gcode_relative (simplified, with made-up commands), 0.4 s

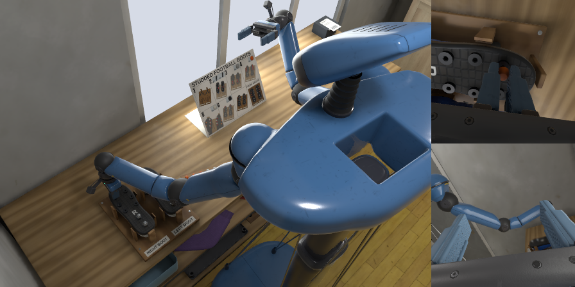R 565 -167 1445, -26 96 13, 93 29 -24, 94. L 550 494 944, 0 1 -100, 100 7 0, 14. Base. Camera -356 684 2388, 49 -38 -79, -57 -82 4

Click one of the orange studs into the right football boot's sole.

T2 G91 G1 X-0.3 Y-0.9 Z-16.1 A-0.7 B-0.2 C0.0 S0.0
